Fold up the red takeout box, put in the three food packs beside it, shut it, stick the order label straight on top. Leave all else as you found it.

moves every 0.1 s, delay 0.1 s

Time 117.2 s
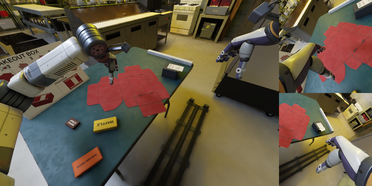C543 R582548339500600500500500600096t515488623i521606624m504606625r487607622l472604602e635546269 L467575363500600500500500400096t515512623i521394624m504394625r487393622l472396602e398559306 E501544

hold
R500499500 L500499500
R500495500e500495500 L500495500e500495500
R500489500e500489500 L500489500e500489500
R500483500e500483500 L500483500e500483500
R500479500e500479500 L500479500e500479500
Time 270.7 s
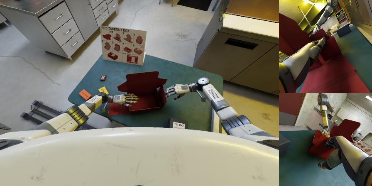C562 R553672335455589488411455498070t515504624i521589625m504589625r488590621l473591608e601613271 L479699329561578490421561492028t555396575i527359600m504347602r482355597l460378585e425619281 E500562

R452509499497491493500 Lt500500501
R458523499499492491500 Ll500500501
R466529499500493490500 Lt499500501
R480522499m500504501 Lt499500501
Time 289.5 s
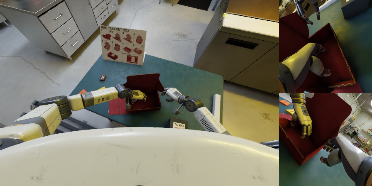C562 R546671331482597518449476583031t515525625i521571625m504570625r487570622l473573609e600619229 L498684331500600500404500471067t513493624i521412625m504410626r487414621l472412609e408605289 E500562

R481501470485512491500i500499500 L470460488500497498500m500504499
R476503475485512491500 L454480491500497497500t501499500
R470504484485511491500i499499500 L442496492501496496500
R464505490485511491500e451517513 L437501493501496495500
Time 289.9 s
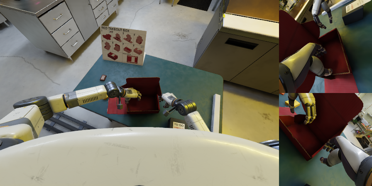C562 R539671321493600503460495591031t515524625i521571625m504570625r487570622l473573609e587624222 L486674328502600501405502468063t515492624i521415625m504414625r487414621l472412609e396600285 E500562

R460505496485510491500e462515527 L437501493502497495500
R460506499485510491500m501500500e473511536 L440502493501497495500
R471504501489507494500e484507530 L457502495501498497500
R486502501e492503516 L479501498
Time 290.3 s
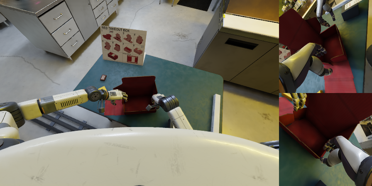C562 R526673318504599484474517595031t515524625i521570625m504570625r487570622l473573609e572630230 L463674325509600503407510464063t515492624i521415625m504414625r487414621l472412609e380591274 E500562

Re498501504 L496500500
R500500500500500500500m499500500
R501500500
hold
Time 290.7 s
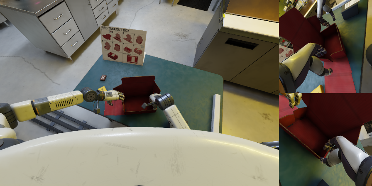C562 R524673318505598481476520595031t515524625i521570625m504570625r487570622l473573609e569631234 L460674325509599504407510464063t515492624i521415625m504414625r487414621l472412609e377588272 E500562

hold
hold
L500500499
R501500500 L500500498
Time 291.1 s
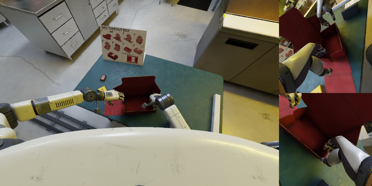C562 R524673318505598481476520595031t515524625i521570625m504570625r487570622l473573609e570631234 L460674325509600504407510464063t515492624i521415625m504414625r487414621l472412609e377588272 E500562

hold
L500500499
hold
hold
hold
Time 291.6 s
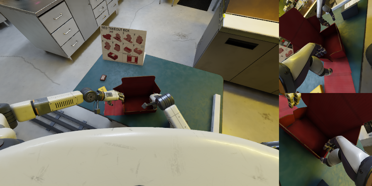C562 R524673318505598481476520595031t515524625i521570625m504570625r487570622l473573609e570631234 L460674324509600504407510464063t515492624i521415625m504414625r487414621l472412609e377588271 E500562

Le502508492
Le503516484
Le505521479
R500500499 L500500500e506522479
Le508522479
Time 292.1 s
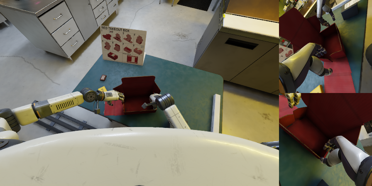C562 R524673318505598481476520595031t515524625i521570625m504570625r487570622l473573609e570631234 L460674324509600504407510464063t515492624i521415625m504414625r487414621l472412609e378592267 E500562

Le510522478
Le512522478
Le514523478
R500500500 Le516525478
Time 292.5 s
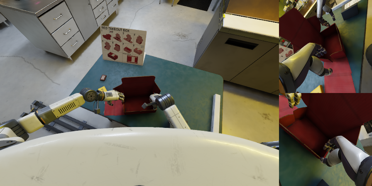C562 R524673318505598481476519595031t515524625i521570625m504570625r487570622l473573609e570631233 L460674324509599504407510464063t515492624i521415625m504414625r487414621l472412609e383603256 E500562

Le519524478
Le522524478
Le525524479
Le522521483
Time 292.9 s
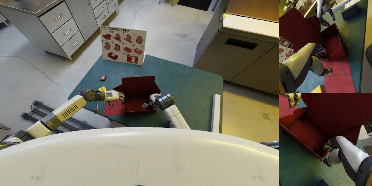C562 R524673318505598481476519595031t515524625i521570625m504570625r487570622l473573609e570631234 L460674324509599504407510464063t515492624i521415625m504414625r487414621l472412609e391612248 E500562

hold
hold
hold
R497502499t500502500i500499500m500499500r500499500l500499500e502500501 L500500500500499500500t500501500i500499500m500499500r500499500l500499500
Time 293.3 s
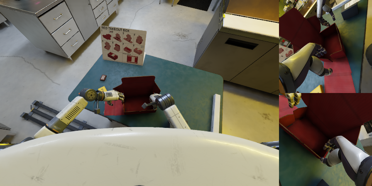C562 R524673318505598481476519595031t515524625i521570625m504570625r487570622l473573609e570631234 L460674324509600504407510464063t515492624i521415625m504414625r487414621l472412609e394615246 E500562

R486509492500502500500t500506500i500495500m500495500r500495500l500495500e506499503 L500499499501496500500t500513500i500487500m500487500r500488500l500489496
R476520486500504500500i500495500e508499505 L500498497502492501500t500517500i500484500m500482500r500482500l500486494
R476532486500504500500t500505500i500495500m500495500r500495500l500495500e507499505 L500497496502490502500t500515500
R484542491t500505500i500494500m500495500r500495500l500495500e508499508 L499497496502489502500i500494499
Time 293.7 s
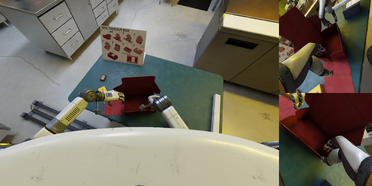C562 R518678315504598481478520596022t515529625i521565625m504566625r487566622l473569609e572630235 L460673324508600506410510458090t515506624i521401626m504400626r487400622l472401605e394615242 E500562

R493547497500501500500t500504500i500495500m500495500r500495500l500495500e505499508 L500497498503489502500i500497500
R498547501t500505500i500494500m500495500r500495500l500495500e500500507 L500497497503489502500t500501500r500499500
R500532501t500505500i500494500m500495500r500495500l500495500e497501503 L500497497503489502500
Rt500505500i500494500m500495500r500495500l500495500e498501501 L499497497502489502500
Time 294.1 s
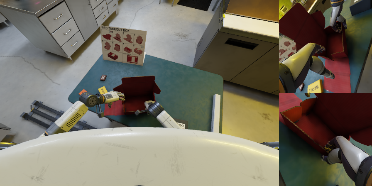C562 R516693314504598481480520596012t515533625i521560626m504561625r487561622l473563609e573630237 L460672323505599509416509447096t515509624i521396625m504396625r487396622l472398603e395616238 E500562

Rt500505500i500494500m500495500r500495500l500495500 L500497496502489502500
Rt500505500i500499500m500494500r500495500l500495500 L500497497503489502500
Rt500501500m500494500r500495500l500495500 L500497497503489502500
R500501500t500510496i500493497m501498498r500494500l500493500 L500497497503489502500
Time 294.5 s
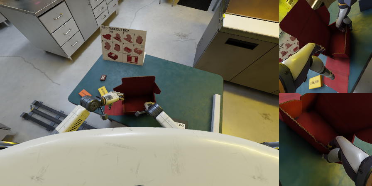C562 R516696314504598481480520596001t515538625i521556626m504554626r487554622l473557609e573630238 L460671322500599513425509434096t515510624i521398626m504396625r487396622l472398603e401619229 E500562

R500504500t502520491i499486495m501497497 L500497497502489502500
R500507500t503529486i499482493m501495496 L499497500502489502500
R500507500t503527487i499484493r501496498 L495498514
Rr501496498 L491499531501497501500
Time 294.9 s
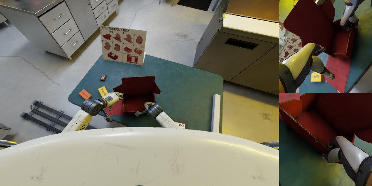C562 R516697314504598481480519596000t516540624i521553626m504552624r487550622l473551609e572630238 L459670321497599516434509426096t515510624i521398626m504396625r487396622l472398603e406621224 E500562

L488500544
Rm500497498r500498499 L487502542e499503534
L485509518
L484518491
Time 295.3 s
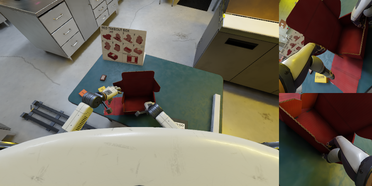C562 R516697315504598482480519596000t516539624i523552625m504551623r488548621l473550609e572630238 L455670335495599516436509424096t515510624i521398626m504396625r487396622l473398603e407623236 E500562

L486529475l498500500
L490534476l499500501
L497539482
Rm500498499r501497499 L505539487l501500500
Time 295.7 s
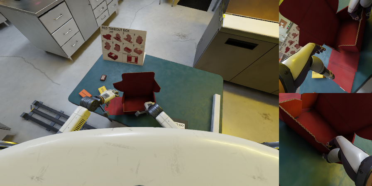C562 R516697315504598482480519596000t516539624i523553625m504552623r487548621l473550609e572631238 L450679329495599517436510424096t515510624i521398626m504396625r487396622l472398603e404621230 E500562

L523528490l500499500
L539512492l500498499
L547502499
L544499508e541515504
